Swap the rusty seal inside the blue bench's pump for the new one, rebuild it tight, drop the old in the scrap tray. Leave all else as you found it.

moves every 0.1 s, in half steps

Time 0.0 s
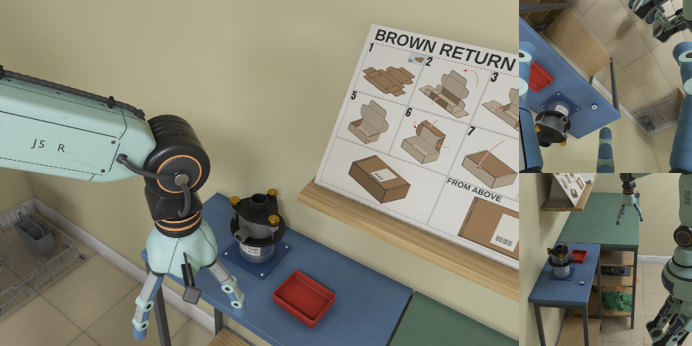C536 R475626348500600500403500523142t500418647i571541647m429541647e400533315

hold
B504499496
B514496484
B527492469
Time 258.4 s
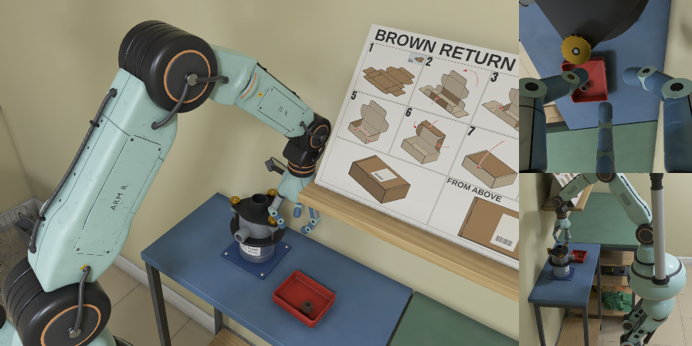C536 R524663428500600501597500526044t500471647i526515647m474515647e469550382

hold
R502500501
hold
hold
R482500504
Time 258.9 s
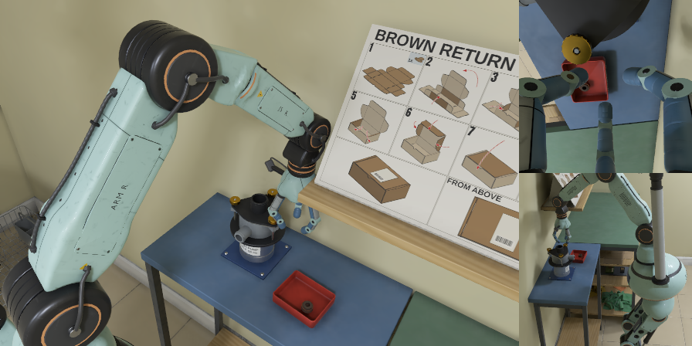C536 R525663428500600500597500526044t500470647i526515647m474515647e469550382

R465500507
R464498516
R472500524
R484500535t500498500
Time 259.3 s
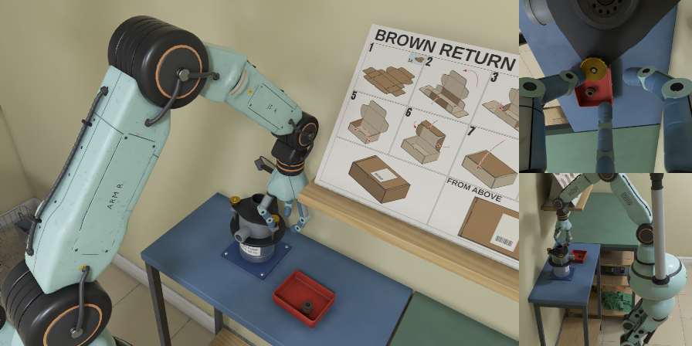C536 R518663430500600500596500526047t500467648i526515647m474515647e466549383

R498500540t500503499
R512502534t500507499
R524500525t500509498
R533500519t500510498
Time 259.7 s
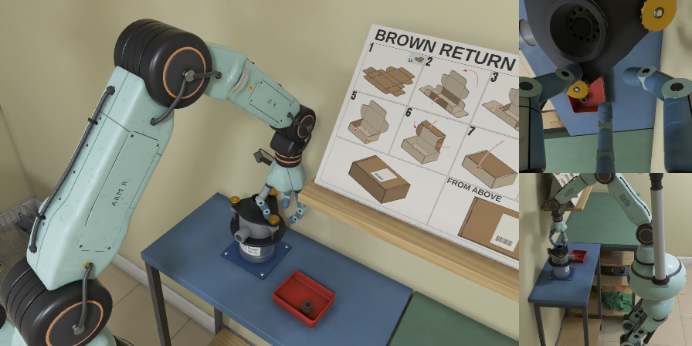C536 R519663438500600500597500526048t500464648i526515647m474515647e467551386

R539500511t500511497
R538500488
R529500467t500499500
R507500453t500496501
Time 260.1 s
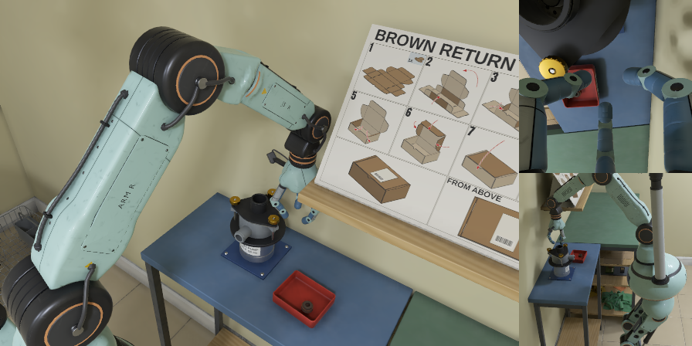C536 R526663437500600500597500526041t500475645i526515647m474515647e471553386

R487500451
R470500470
R461500496
R465500514
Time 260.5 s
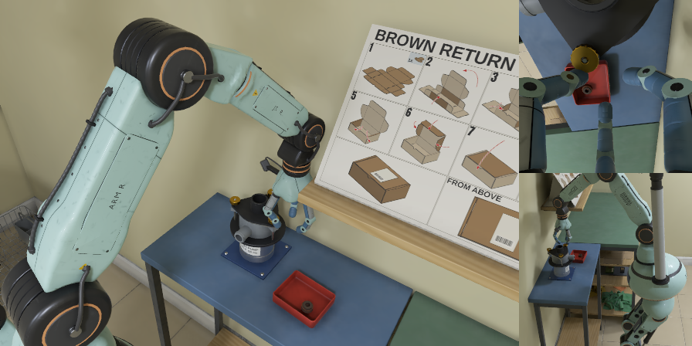C536 R521663429500600500597500526043t500471646i526515647m474515647e467549382

R473500523
R484500535t500499501
R497502542
R513502537t500506499
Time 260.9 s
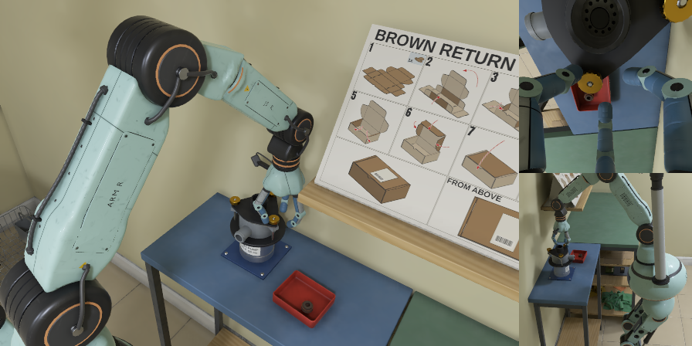C536 R516663433500600500596500526048t500464648i526515647m474515647e466550384

R526500526t500508498
R534500518t500509498
R539500511t500510498
R539500491t500507498
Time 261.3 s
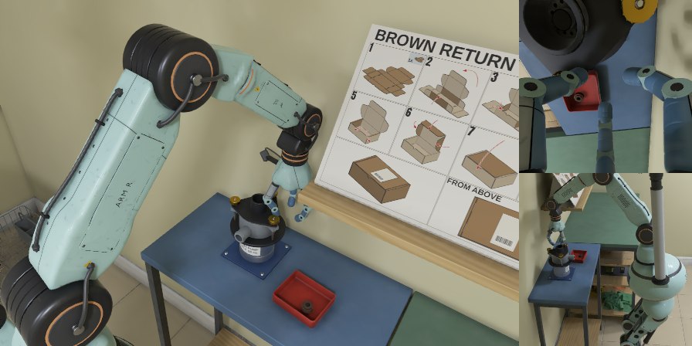C536 R523663439500600500597500526043t500472646i526515647m474515647e470553387

R528500468t500499500
R507500453
R487500451
R471500469t500498501
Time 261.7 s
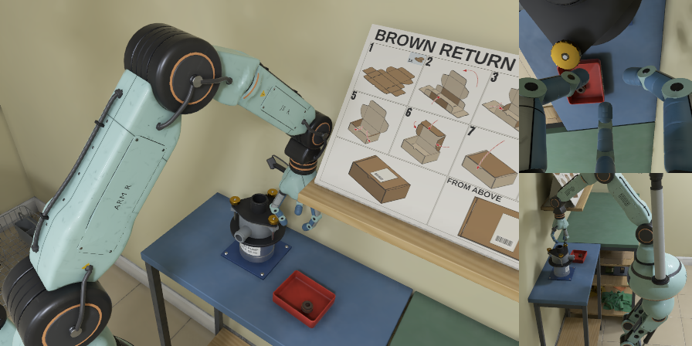C536 R525663430500600500597500526043t500471646i526515647m474515647e470551383

R464500496t500499500
R465500514
R472500524t500499500
R483500537
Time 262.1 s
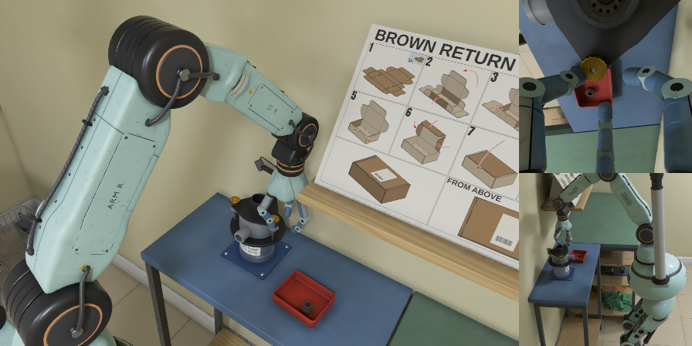C536 R518663430500600500596500526046t500467647i526515647m474515647e466549382

R497500542
R514500535t500507499
R526500526t500508498
R533500519t500510498
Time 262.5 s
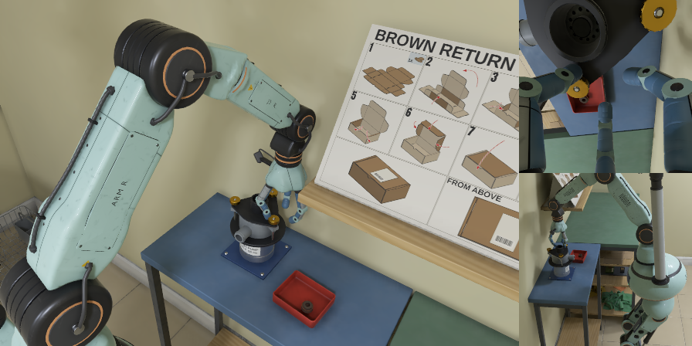C536 R519663438500600500597500526049t500463648i526515647m474515647e467552386

R539500511t500511497
R539500491t500507498
R530500470t500499500
R507500453t500497501
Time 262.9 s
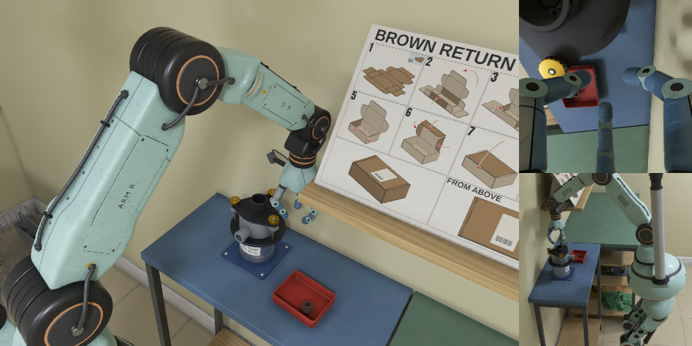C536 R526663436500600500597500526042t500474645i526515647m474515647e471554386

R489500447t500496501
R488500466
hold
hold
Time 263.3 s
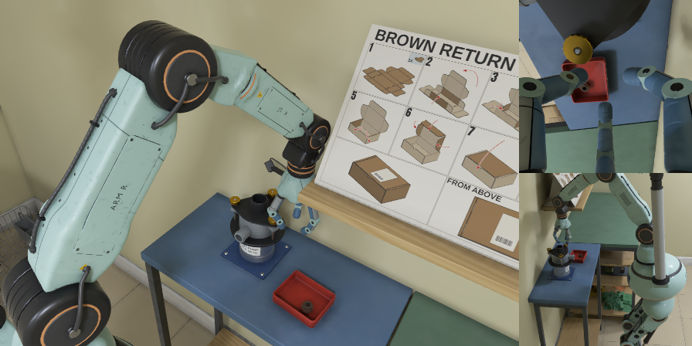C536 R524663428500600501597500526044t500470646i526515647m474515647e469550382

hold
R480498503
R465498507
R471500516
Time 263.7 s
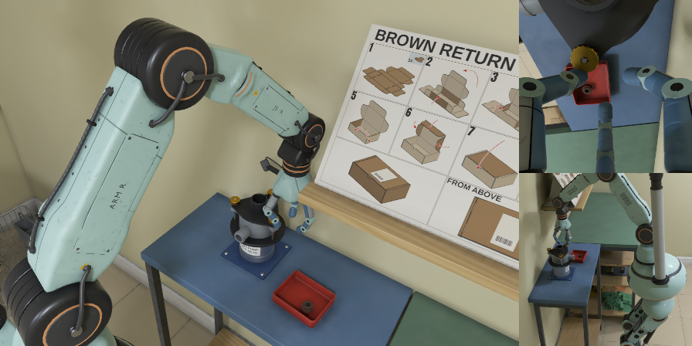C536 R521663429500600500597500526044t500471646i526515647m474515647e467549382

R483500523
R488500533
R489500542500502500500t500495502
R490500547t500494502
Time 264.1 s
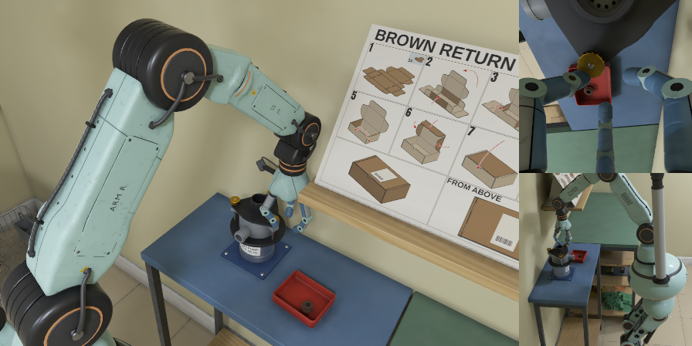C536 R520663429500600498596501528042t500473646i526515647m474515647e467550383

R485500551503504500500
R469500546503496500500t500495501
R456502537504486498500t500501500
R472504502503478500500t500507499
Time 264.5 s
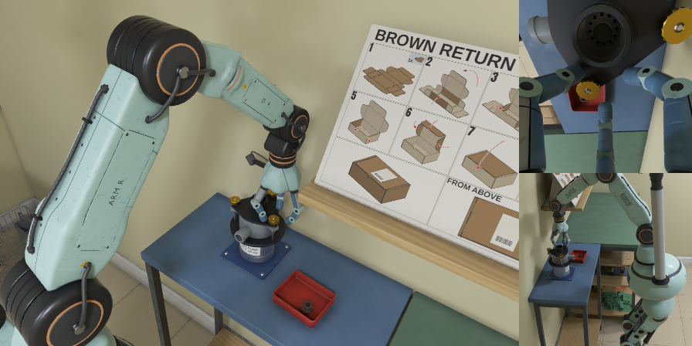C536 R514664436500600499593500537047t500466648i526515647m474515647e464549385

R493500480502478501500t500504499
R497500478502478501500t500503499
R495502486500476500500
R498502493
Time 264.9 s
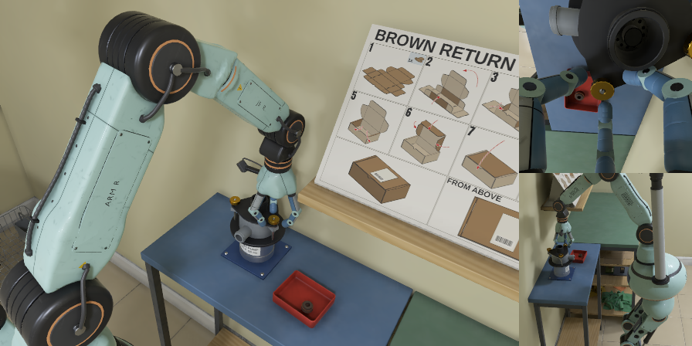C536 R512664432500600500585500553045t500470647i526515647m474515647e463548383

R501500496500496500500
R501500498
hold
Rt500506500i495497500m505497500
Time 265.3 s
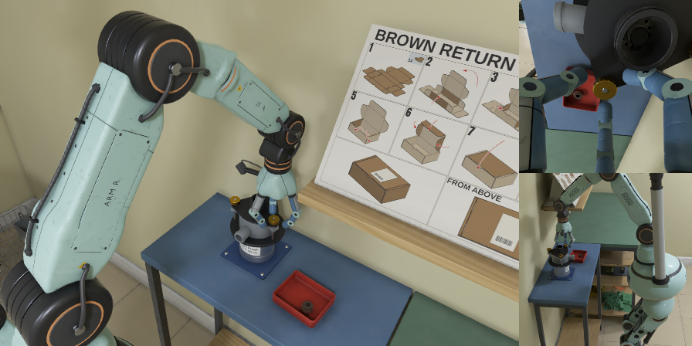C536 R512664432500600500584500554045t500470647i526515647m474515647e463548382

Rt500512500i489494500m511494500
R500500500499500502500t500512500i489494500
Rt500503499i495497498m505498498
Rt500512495i484491492m516491492
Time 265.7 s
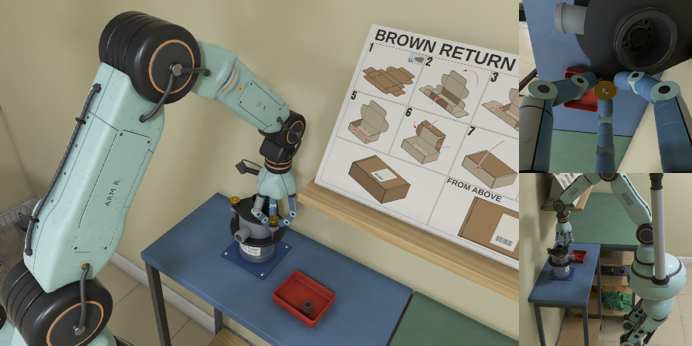C536 R512664432500600500584501554024t500480647i517510647m482510647e463548383

Rt500520489i476486484m525485484
Rt500524487i471483480m530483480
Rm529484480
Rt500520489i475486483m526486483
Rt500518491i478487486m523487486
hold
R500498500500504500500m523487485
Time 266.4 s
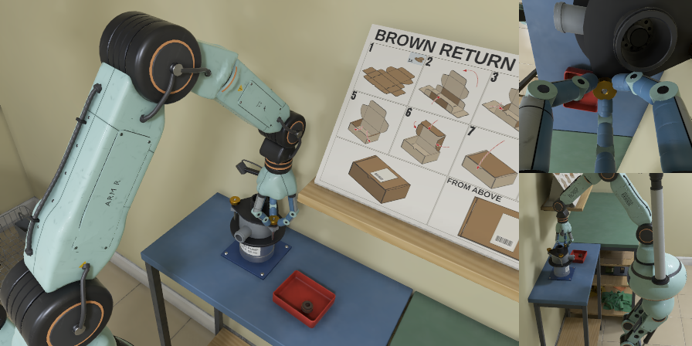C536 R512664432500600499584501554019t500482645i514508645m484509646e463548383

R500498500500510500500
R500498500500518500500
R500498500500524500500
R500498500501528498500
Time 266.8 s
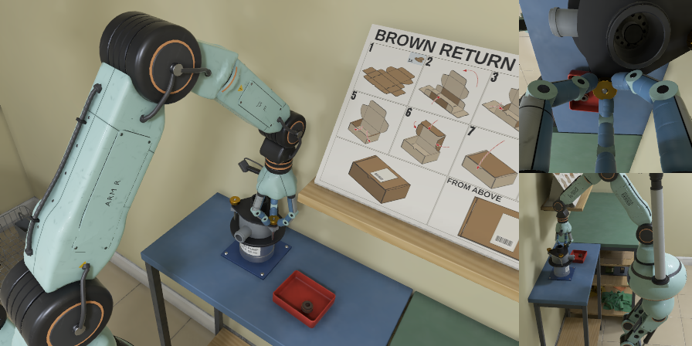C536 R512664432499600499590501543019t500482646i515507645m485510645e463548383

R500498500501528498500t500520490i475488484m523484484
R500498500500526500500t500522487i471488480m525482481
R499500502500528500500t500525486i468487477m527480478
R499500502500528500500t500526484i466486475m528479476
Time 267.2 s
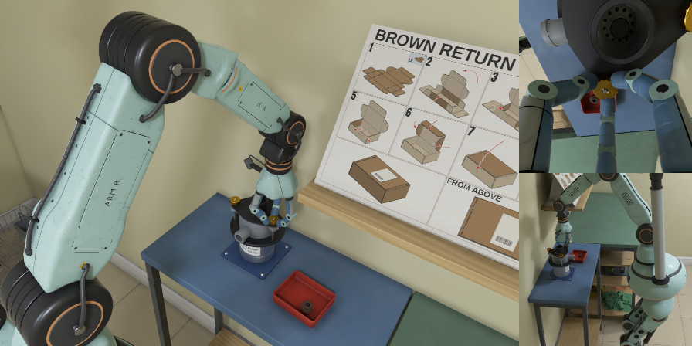C536 R512664432500600500597500524019t500482646i516506645m487511645e463548382

R499498502500528500500i466487475m528478476
R500498503500528500500t500525485
R502498501500528500500
R500498500500528500500
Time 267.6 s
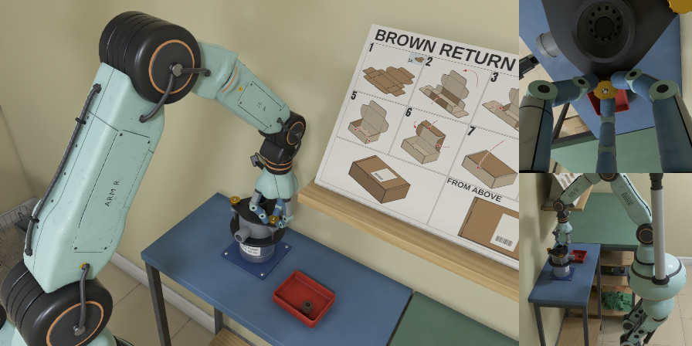C536 R512664432500600500600500504019t500483645i516506645m487511645e463548382

R499498502498526499500i465488475m527477477
R500498503498516499500
R500498503500506500500m526476477
hold
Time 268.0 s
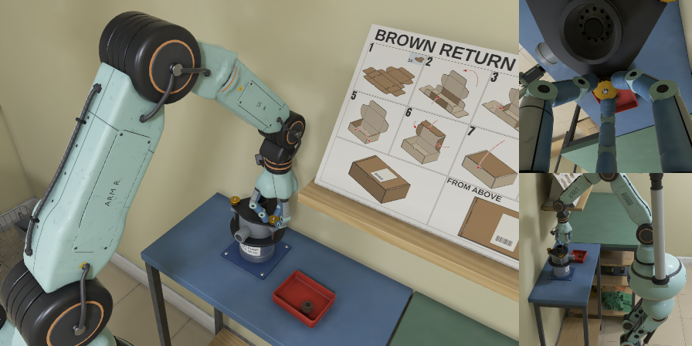C536 R512664432500600499600500492019t500483645i516506645m487511645e463548383

hold
R500498500500508500500
R500498500500516500500i465489475m526475476
R499498502500518500500
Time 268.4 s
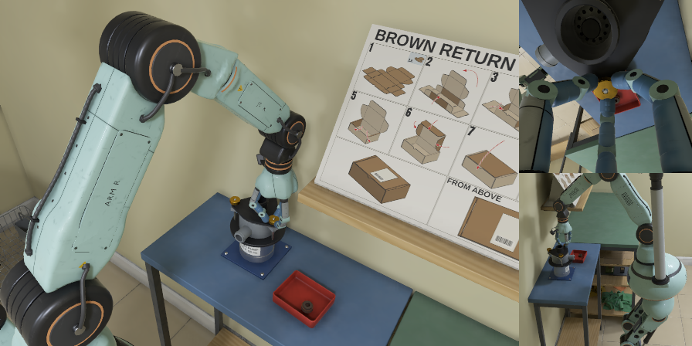C536 R512664432500600500599500486019t500483645i516507645m486511645e463548383

R499498502500516500500
R500498500500510500500
Rt501525485i464489474m526475476
hold
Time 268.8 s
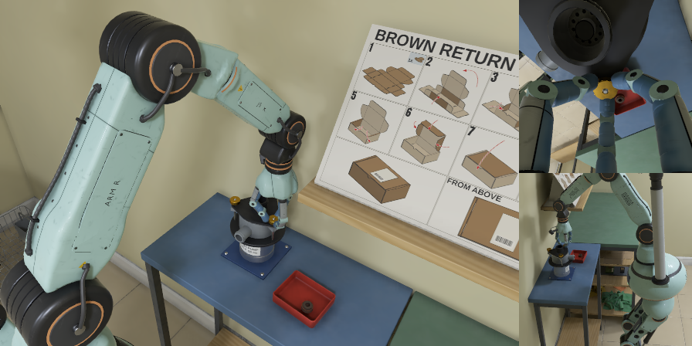C536 R512664432500600500598500479019t500483645i516507645m486510645e463548383

hold
Rt500513493i481493489m515488490
Rt500501500i500499500m501500500
Rt500498500i502501500m498501500
Rt500496500i503502500m496501500
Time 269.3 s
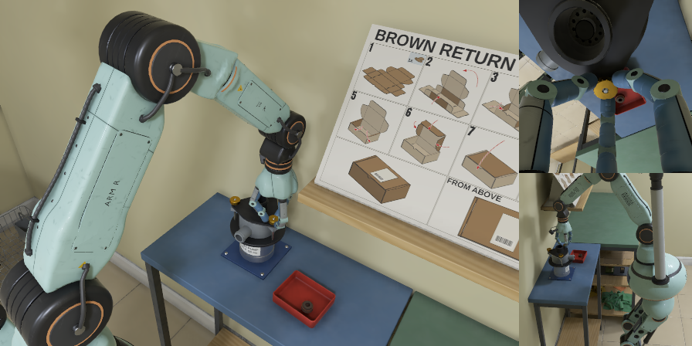C536 R512664432500600500598500479023t500481646i518507646m485512646e463548382

Rt500490500i508506500m491503500
Rt500489500i509508500m489504500
R500500500t500493501i506506501m492503501
Rm496501501
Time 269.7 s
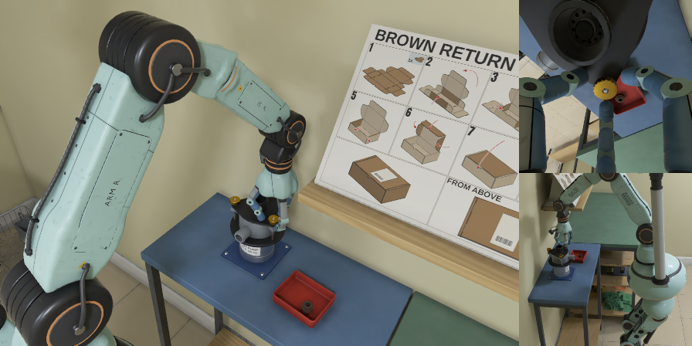C536 R512664432500600500598500479043t500470646i526514646m475515646e463548382

hold
R500498500
R500492500
R500480500
R498464503
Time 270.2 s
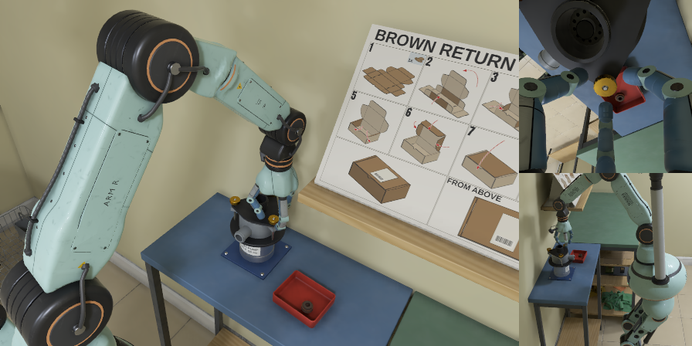C536 R512661432500600500598500479044t500470647i526515647m474515647e463547382

R492448507
R490450510500494500500
R491468513500484500500
R489480519500462500500
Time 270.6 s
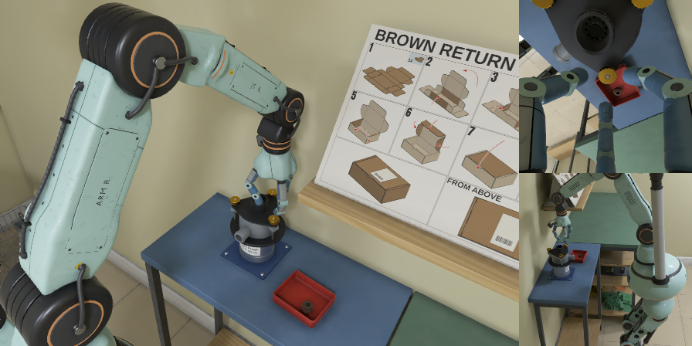C536 R511652434500600500599500484044t500470647i526515647m474515647e459544379

R483488523500434500500
R478492526500416500500
R474498533499406502500
R473504537499406502500
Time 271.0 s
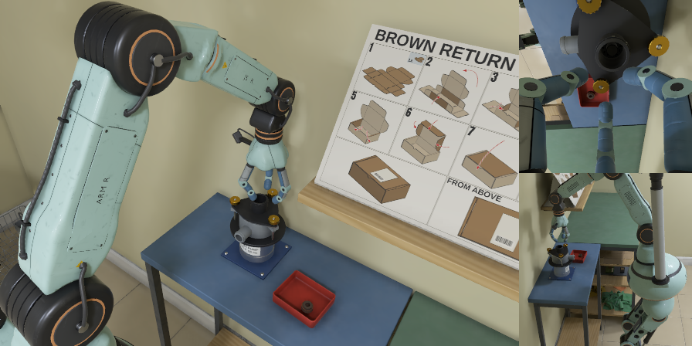C536 R506650440500600499590500543044t500470647i526515647m474515647e457545381

R472508539502406501500
R469506539502404501500
R469506539502404501500
R469508539499406502500
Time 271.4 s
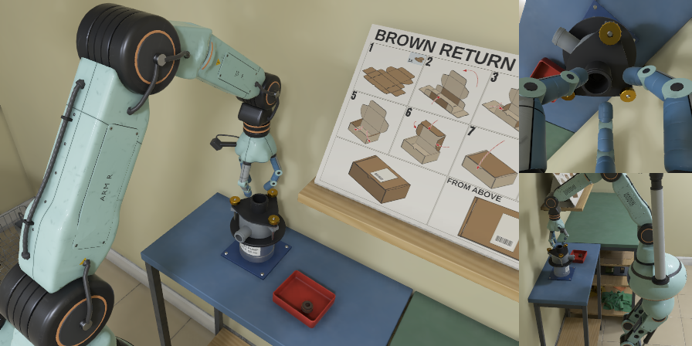C536 R500652449500600500539500592044t500470647i526515647m474515647e456546385

R472508539499406502500
R476510532502418501500
R481514523502440501500
R489526515500464500500
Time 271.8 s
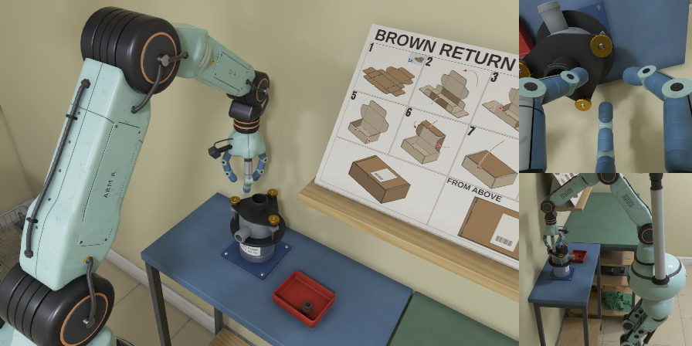C536 R494654456500600499481501598044t500470647i526515647m474515647e456548390

R494542508500484500500
R498546503
R500534500
R500518500
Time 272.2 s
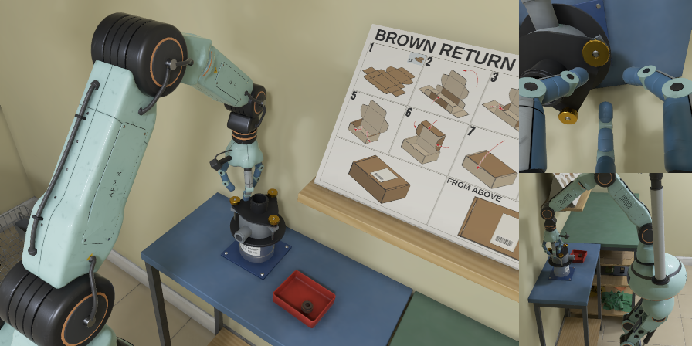C536 R493662457500600499474501596044t500470647i526515647m474515647e457551393

hold
R500502500
hold
hold
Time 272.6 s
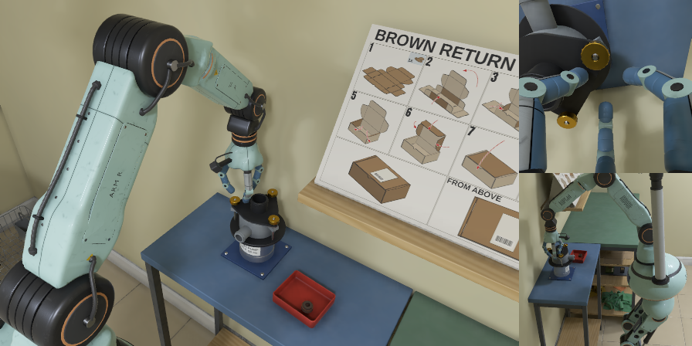C536 R493663457500600499474501597044t500470647i526515647m474515647e458552394

R492498497
R482498494
R476498492
R474500491
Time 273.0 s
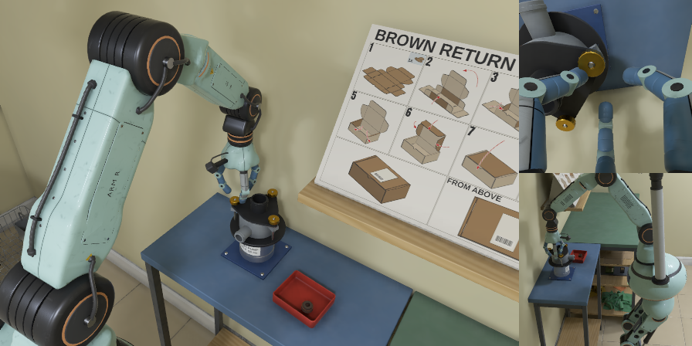C536 R491663456500600500474500597044t500470647i526515647m474515647e456550392

R469502492
R462502494
R462500497502504501500t500507498
R472500502502502501500t500512497
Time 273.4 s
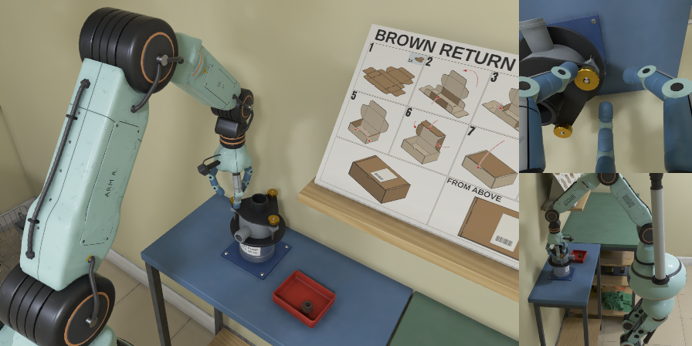C536 R486663454500600500473500596051t500459649i526515647m474515647e454549391

R488500496500492500500t500515497
R501500488500482500500t500516497
R506500482502478501500t500515497
R507500483502476501500t500512496
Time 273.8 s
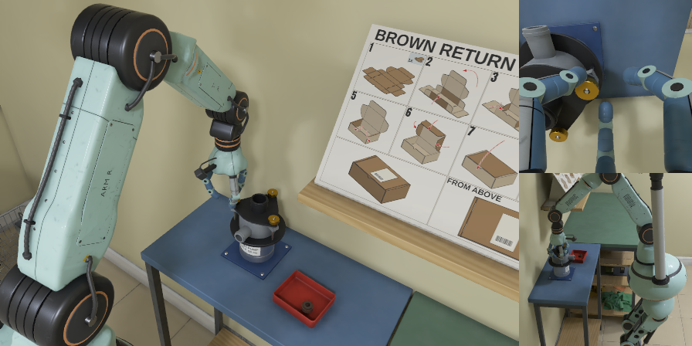C536 R484663451500600500463500593044t500471647i526515647m474515647e453547389

R510500490500474500500
R511500495500472500500
R513500499500472500500t500502499
R514500501500474500500t500501500
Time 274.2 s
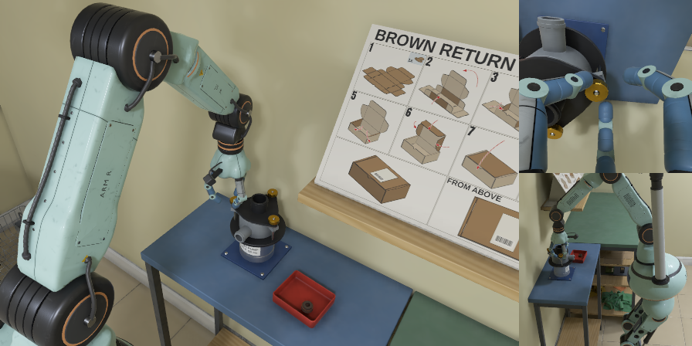C536 R486664449500600500446500584040t500476645i526515647m474515647e454547388

R513500499500472500500t500499501
R511502498500474500500t500498501
R507502498500484500500t500496501
Rt500495501
